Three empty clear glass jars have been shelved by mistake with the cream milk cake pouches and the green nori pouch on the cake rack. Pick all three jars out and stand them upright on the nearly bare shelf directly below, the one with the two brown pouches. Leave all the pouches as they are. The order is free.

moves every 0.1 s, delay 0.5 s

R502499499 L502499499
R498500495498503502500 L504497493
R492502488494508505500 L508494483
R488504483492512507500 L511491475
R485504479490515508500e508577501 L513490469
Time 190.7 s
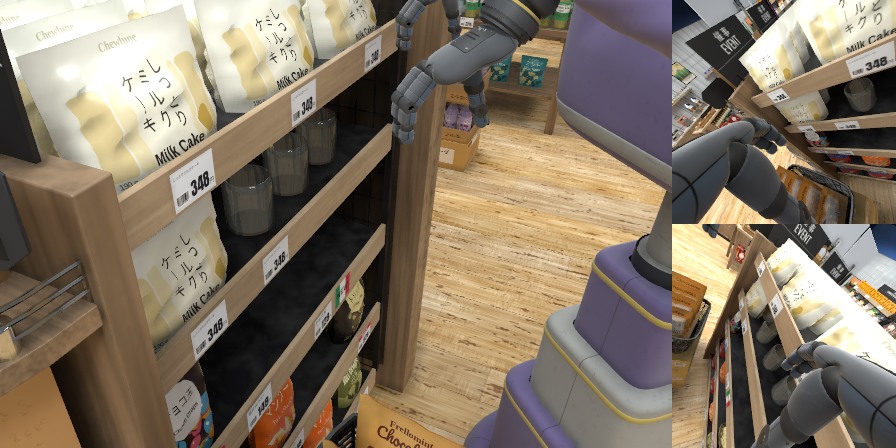C535 R542576501500600500405500467082t517489604i526592607m507592607e587491569 L532571403500600500594500533083t517511604i526408607m507408607e596535346

R485504477489517509500e507578492 L515489467
R484504473488518510500e504578481 L516488464
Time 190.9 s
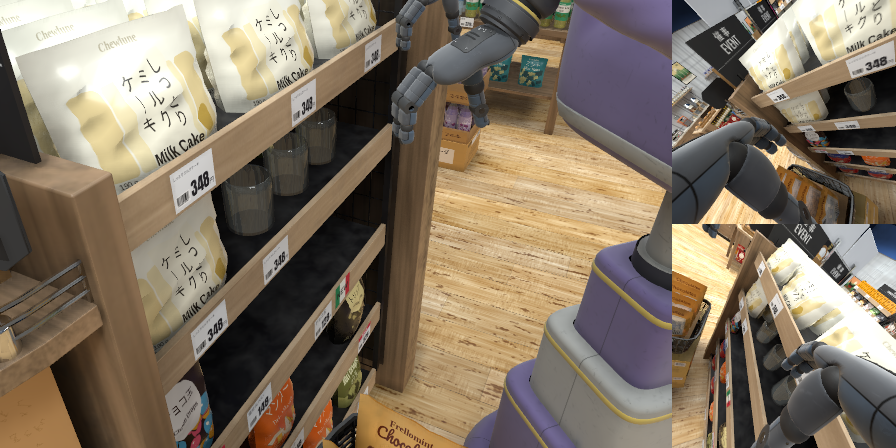C535 R541576500499600499405499469082t517489604i526592607m507592607e587494570 L533571402500600500594500533083t517511604i526408607m507408607e596535345

R484504472487519511500e505577471 L516487460
R486502471487520512500 L517487459
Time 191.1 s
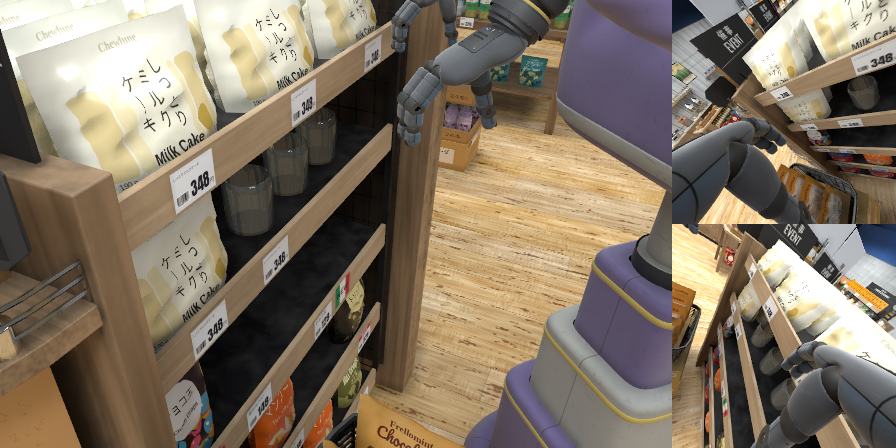C535 R538577496494600493403492478082t517489604i526592607m507592607e588507571 L535569397500600500594500533083t517511604i526408607m507408607e599535341

R488500472487521512500 L517487460
R490499472487520512500 L517487460
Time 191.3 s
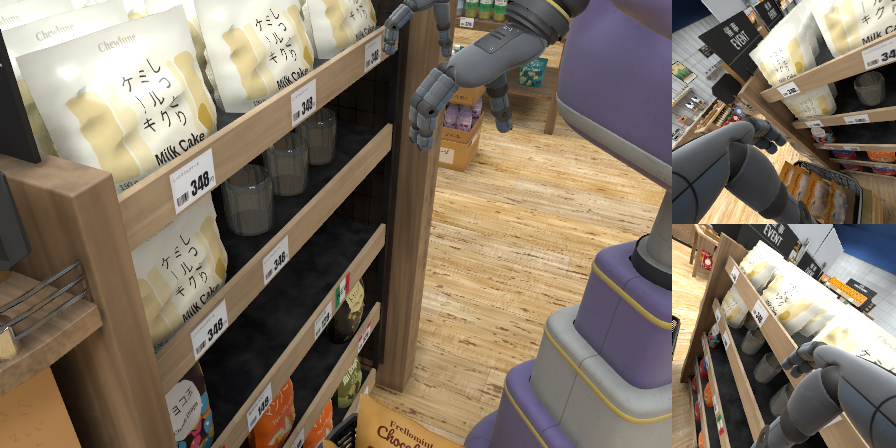C535 R534578491486598485401485492082t517489604i526592607m507592607e589524570 L538567390500600500594500533083t517511604i526408607m507408607e603534334

R490498473487520512500 L516487462e529487475
R490497473488521512500 L514490469
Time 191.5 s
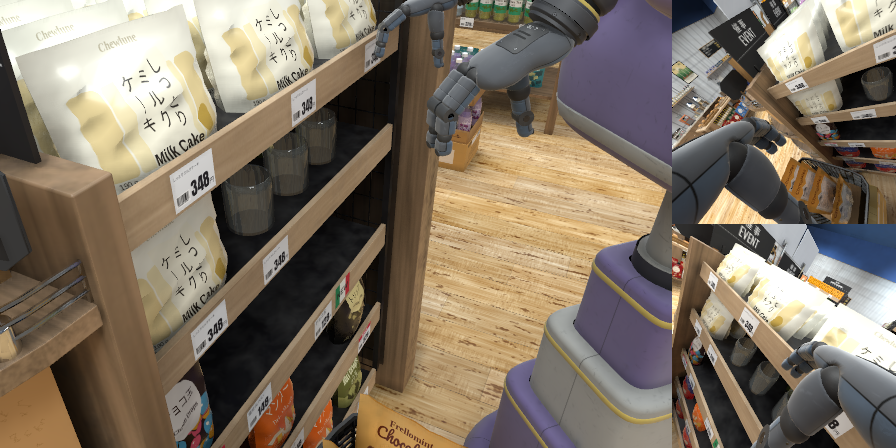C535 R530579485476595479403477508082t517489604i526592607m507592607e590541564 L541565381500600500594500533083t517511604i526408607m507408607e608532327

R490497474488521512500e501532446 L510493479
R489497475488521512500 L505496489
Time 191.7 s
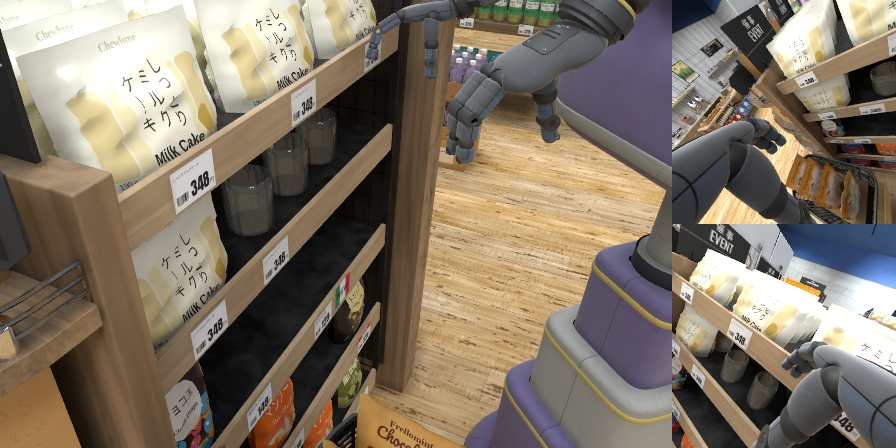C535 R527580479464590474408470526082t517489604i526592607m507592607e592555554 L544562372500600500594500533083t517511604i526408607m507408607e614530321

R487497476488520512500
R486497476488520512500 L501499501
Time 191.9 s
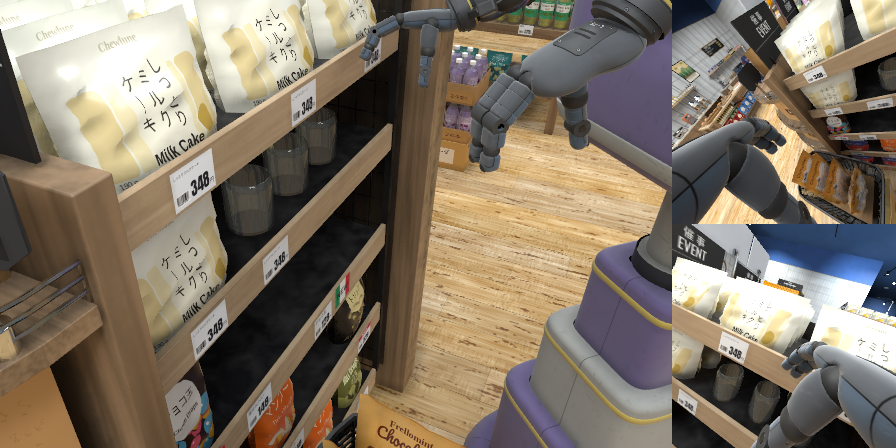C535 R524580472452583472416466543082t517489604i526592607m507592607e594566543 L548559364500600500594500533083t517511604i526408607m507408607e621528315

R485497476488520513500e491507447
R483498476487520513500e484499449
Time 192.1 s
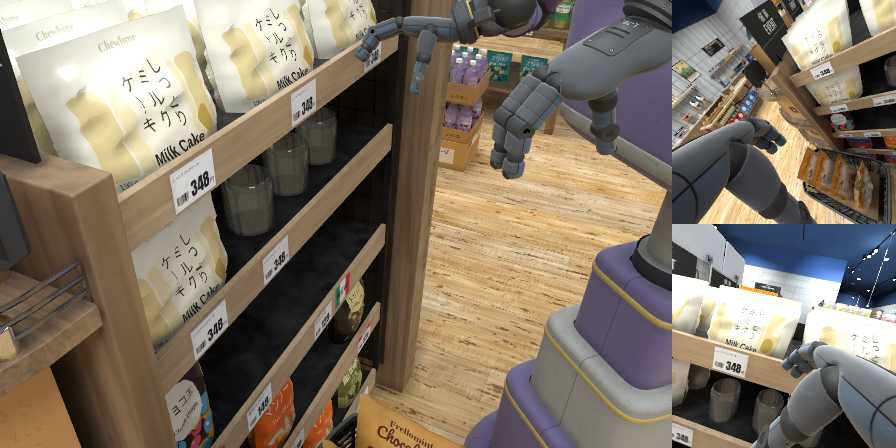C535 R521579466440576474428464559082t517489604i526592607m507592607e594574531 L550558358500600500594500533083t517511604i526408607m507408607e625526312

R481498478487520512500e484494448
R479497478487520512500e485490445
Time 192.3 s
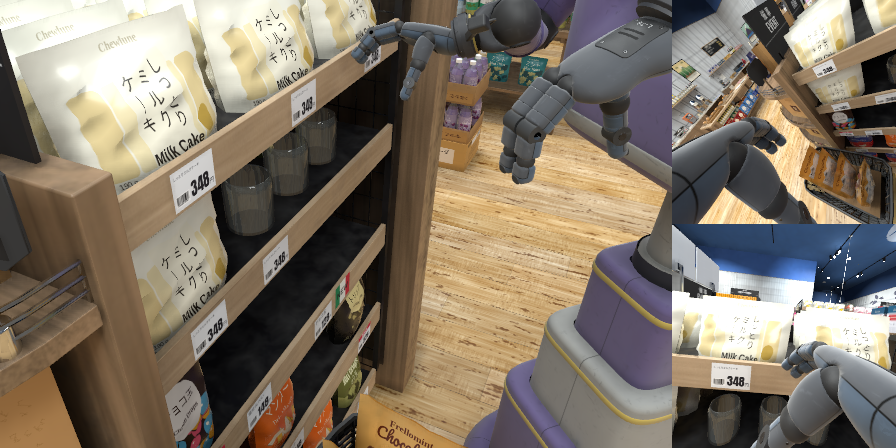C535 R518578461430568478442464573082t517489604i526592607m507592607e594578519 L550558357500600500594500533083t517511604i526408607m507408607e626526312

R479498479488520512500e482484446
R480498480488519511500e476477452
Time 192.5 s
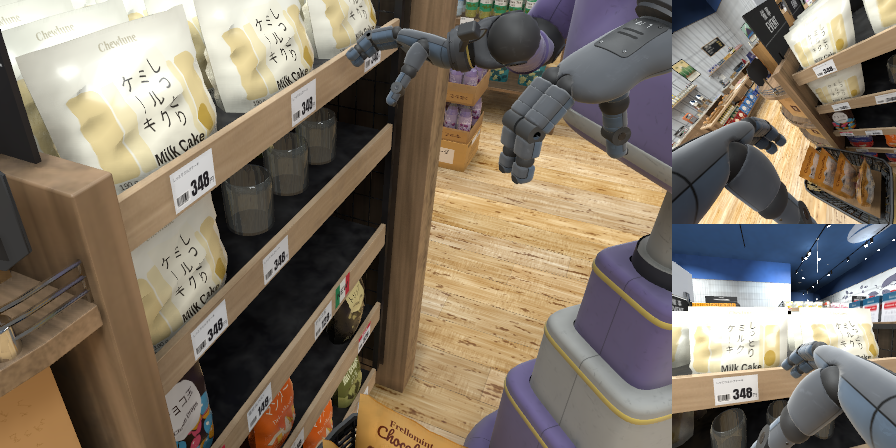C535 R514578455421559483457466584082t517489604i526592607m507592607e593580507 L550558357500600500594500533083t517511604i526408607m507408607e626526312

R480498482488518510500e472471456
R482498485490515509500e475468460
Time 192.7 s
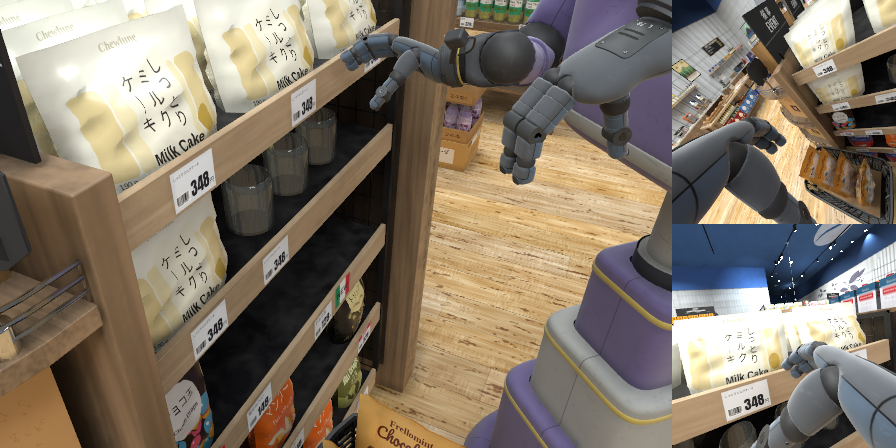C535 R510577450414550491474472592082t517489604i526592607m507592607e590579496 L550558357500600500594500533083t517511604i526408607m507408607e626526312

R484497488492513508500e482468462
R491498494495508504500
